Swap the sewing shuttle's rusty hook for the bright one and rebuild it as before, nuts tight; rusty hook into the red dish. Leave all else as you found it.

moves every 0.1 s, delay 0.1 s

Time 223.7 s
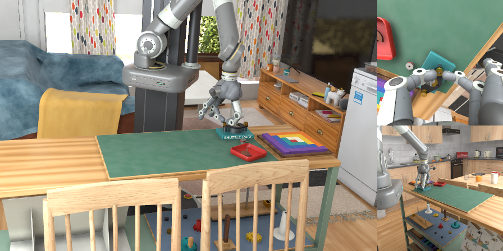C521 R545650661500600500432500574010t500481658i530605671m500515660r470606671e514516736

R498501500500499500500t500501500m500499500
R498501500500495500500t500499500m500501500
R498501500500476500500t500498500m500502500
R498500500500456500500t500497500
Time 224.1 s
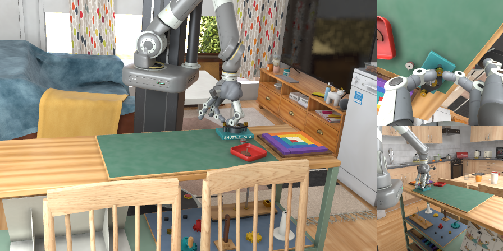C521 R545650660500600500430500572010t500481658i530605671m500515660r470606671e514516735

R498500500500448500500t500498500m500502500
R498500500500447500500i500501499m500502500r500501499
R499500500500447500500t500501500i500510494r500510494
R499500500500447499500t500501500i500514490r500514490
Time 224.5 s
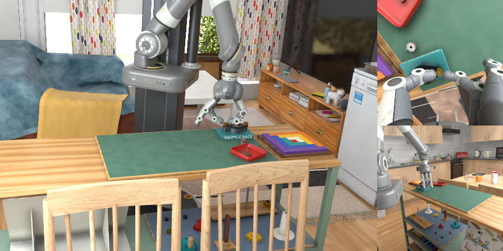C521 R544650660500600500400500506015t500479658i530605671m500517660r470606671e507513730

R499499500500447499500i500514490r500514490
R498500500500448500500i500510492r500506495
R499500500500448500500r500509492
R499500500500447500500i500504497r500505496
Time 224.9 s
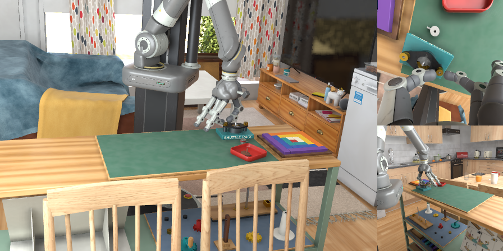C521 R544650660500600500427500431015t500480658i530620661m500518660r470619662e501511724

R499500500500447500500i500502498r500505496
R499500500500447500500r500504496
R499500500500447500500r500502498e508510483
R499501500500447500500i500501499r500502498
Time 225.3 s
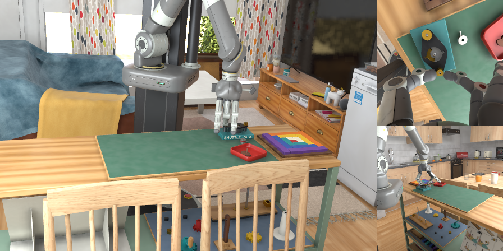C521 R545650660500600500490500400015t500480658i530624658m500518660r470623658e495510719

R499501501501447500500r500504497
R498500501501448500500
R498500501500448499500r500502498
R499500501500447499500
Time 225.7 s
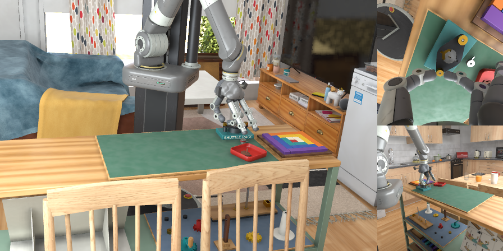C521 R545650660500600500573500432015t500480658i530624657m500518660r470624657e491510715

R499501501500447500500
R498501501500447500500e508513481
R498500501500448500500
R499500501500448500500
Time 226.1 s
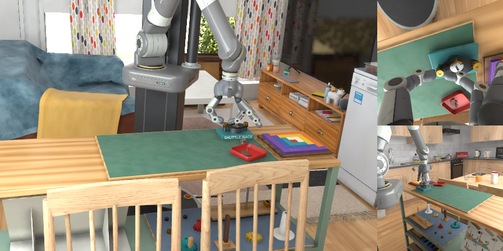C521 R545650660500600500600500508015t500480658i530624657m500518660r470625657e486510711

R498500500500447500500
R498500500500447500500
R498500501500448500500
R498501501500447500500
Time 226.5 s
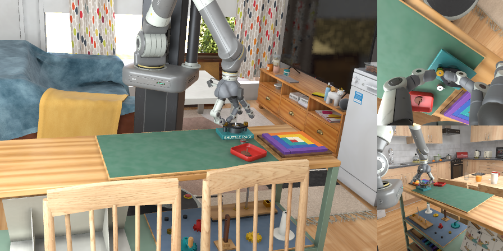C521 R545650660500600500570500571015t500480658i530624657m500518660r470625657e482511707

R498501501500447500500
R498500501500451500500t500504500m500496500e507515479
R499500501501470500500t500505500m500495500
R499500501501489500500t500505500
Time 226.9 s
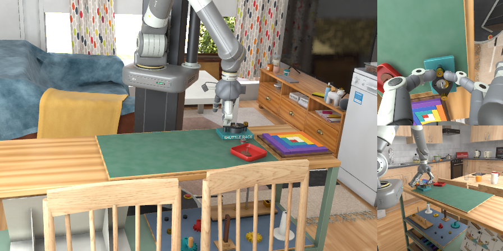C521 R544650660500600499488501599014t500480658i530624657m500517660r470625657e477512703

Rt500499499m500499500
R499501502500503499500t500501498i500498502m500497498r500498502
R499501501500522499500t500502498i500493506m500496497r500493506
R499500501500543500500m500496498
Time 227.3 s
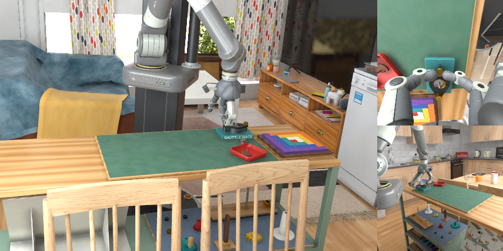C521 R545650660500600500480500598011t500481658i530624657m500515660r470625657e476513702

R499500501500551500500i500492506r500493506
R499500501500552500500i500492506r500492506
R499500500500553500500i500492506
R499500500500552500500i500492505r500496503
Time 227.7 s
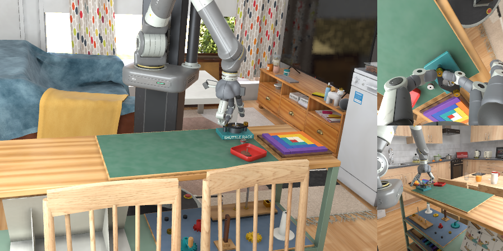C521 R545650661500600500540500592011t500481658i530617663m500515660r470618663e481511706

R499500500500552500500i500494504r500496503e528510500
R499500500500552500500
R499500500500552500500i500497502r500498501
R498500500500552499500
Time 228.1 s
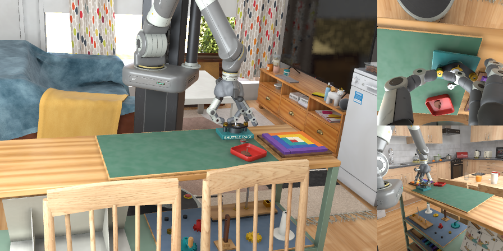C521 R545650661500600500597500524011t500481658i530608670m500515660r470611668e486511711

R498500500500552499500
R498500500500552500500r500498501
R498500500500552500500r500496502
R497500500500553500500
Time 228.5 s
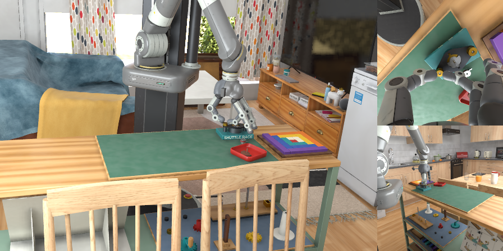C521 R545650660500600500589500455010t500482658i530606671m500515660r470610668e490510714

R497501500500553500500r500497502e530512502
R497501500500552500500
R498501501500552500500
R498501501500552500500
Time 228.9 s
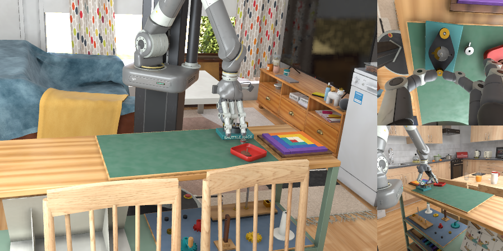C521 R545650660500600500529500404010t500482658i530606671m500515660r470606670e495510719

R498501501500552500500
R498501501500552500500
R498501501500552500500
R498501501500552500500
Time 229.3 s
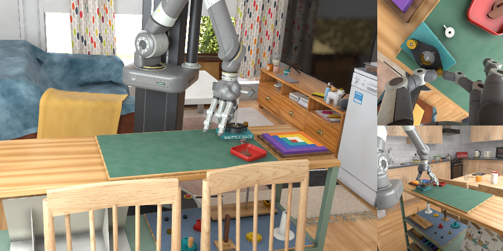C521 R545650660500600500451500413010t500482658i530606671m500515660r470606671e499511723

R498501501499552500500e534516507
R499500500499549500500
R499500500500530500500
R498501500500510500500
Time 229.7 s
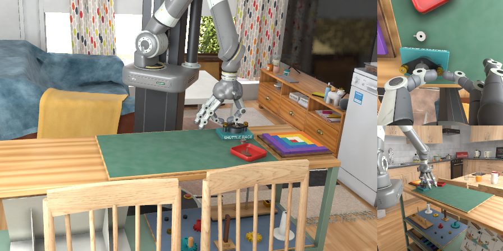C521 R544650660500600500403500474010t500481658i530606671m500515660r470606671e505512728

hold
hold
hold
hold
Rt500504498i500498501m500493497r500498501
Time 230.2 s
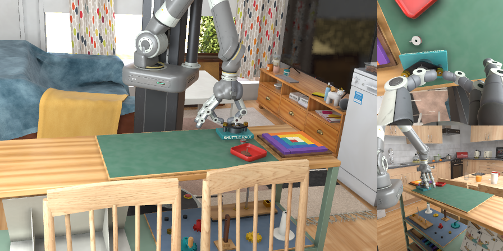C521 R544650660500600500400500492010t500481658i530606671m500515660r470606671e506513728

R499501501500501500500t500505498i500495503m500492496r500496502
Ri500494503r500495503
R499501501500505500500i500494503r500494503
R498501501500522500500i500495502r500494503
R498501501500539500500i500495502
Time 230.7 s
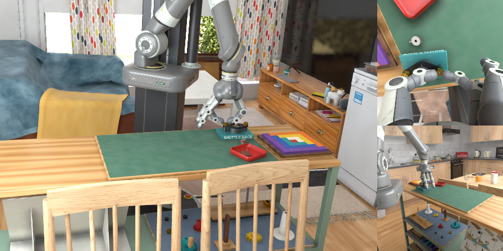C521 R544650660500600500400500496010t500481658i530600674m500515660r470601674e506513729

R499501500500547500500r500496502
R499501500500547500500
R499500500500536500500
R499501500499522500500
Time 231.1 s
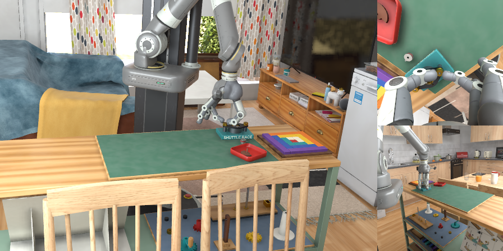C521 R544650661500600500413500549010t500482658i530596675m500515660r470596676e512515733

R499501500499511500500
R499501500500505500500
hold
hold
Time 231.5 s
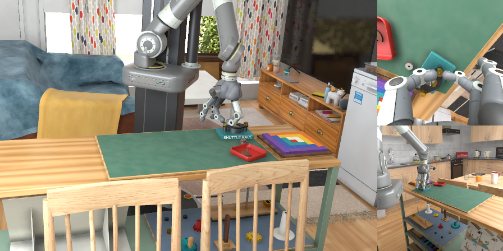C521 R544650661500600500432500573010t500481658i530596676m500515660r470595676e514516735

hold
Rt500503499m500496498
Rt500501500m500499500
Rt500498500m500502500
Rt500497500m500503500
Rt500496500
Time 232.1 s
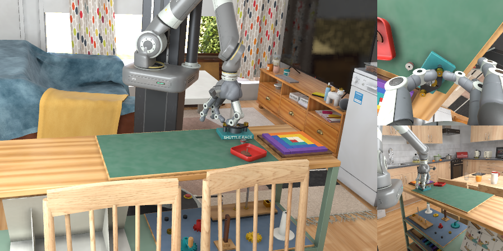C521 R544650661500600500432500574011t500481658i530596676m500515660r470595676e514516735

Rt500498500
Ri500514493m500502500r500514492
Ri500517491m500501500r500520488
Ri500517490r500521487
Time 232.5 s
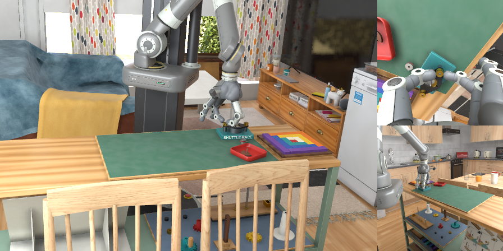C521 R544650660500600500432500574017t500478658i530602673m500518660r470601673e514516735

R499499501i500516489r500516489
R498497501i500513490r500511491
R498495500i500510492r500507494
R500492498500496500500t500498500m500503500
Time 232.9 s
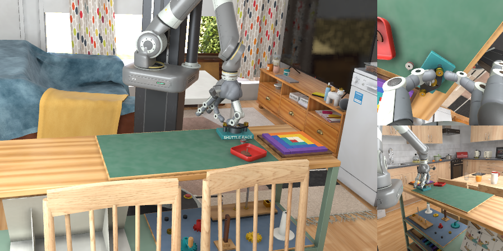C521 R544650661500600500432500574017t500478658i530620661m500519660r470620661e514516735

R504490495500489500500i500504496r500503498
R509492491500477500500i500503497
R514497485500463501500i500503497
R518502480500453502500
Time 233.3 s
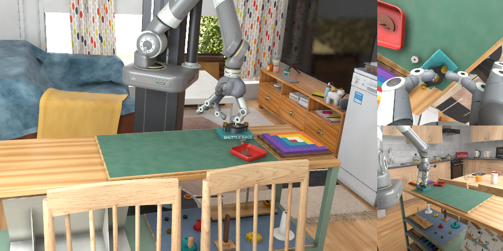C521 R548646658500600500415500553021t500477658i530622659m500521660r470625657e512515734

R521508479501449502500i500504496
R520513480500451501500
R518517482500456500500
R513515487500465500500
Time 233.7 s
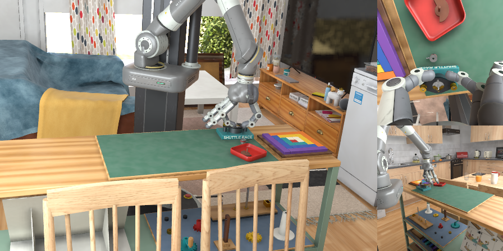C521 R557650649496600500402496481022t500477658i530622659m500522660r470625657e514520723

R508511492499477500500
R504506496499488500500
R500504499499496499500
R499503500499499499500
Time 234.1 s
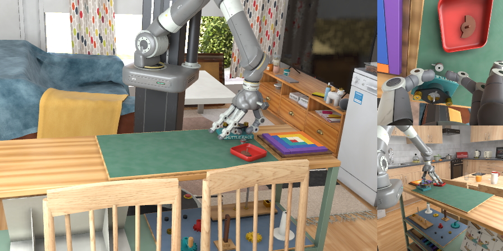C521 R561654645496600498413495451022t500476658i530622659m500522660r470625657e516524717

hold
hold
hold
R498504500
R498507501
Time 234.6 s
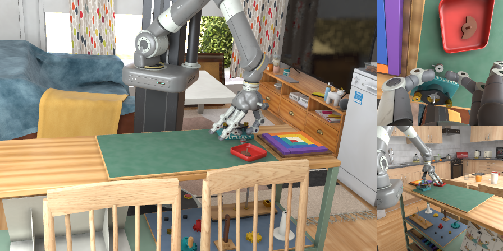C521 R561655645496600498413496451022t500476658i530622659m500522660r470625657e516524717

R499509501e521523494
R499508500
R499508501500500500500
R498507501
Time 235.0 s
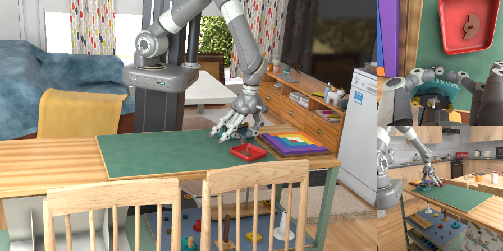C521 R561658645496600498413496451022t500476658i530622659m500522660r470625657e518526716

R498505500
R498503500
hold
hold
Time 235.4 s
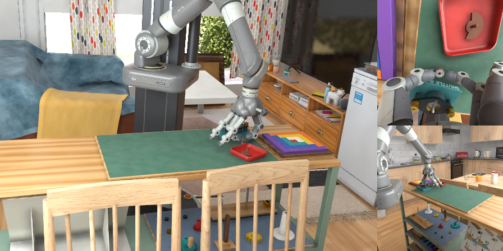C521 R561660645496600498413496451022t500476658i530622659m500522660r470625657e519527715

Rt500504500i500503498m500496500
Rt500505500m500495500
Rm500495500
Rt500504500m500495500
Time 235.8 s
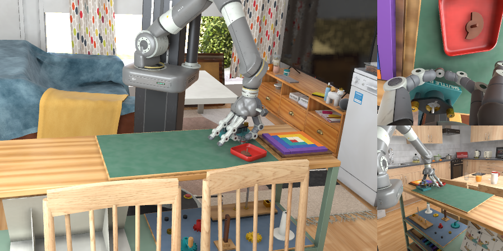C521 R561660645496600498413496451015t500480658i530624658m500518660r470625657e519527715

Rt500499499m500498499
Rt500501498i500496504m500496497r500497502
Ri500493506m500495497r500493506
Rt500503499i500493506m500495498r500493506
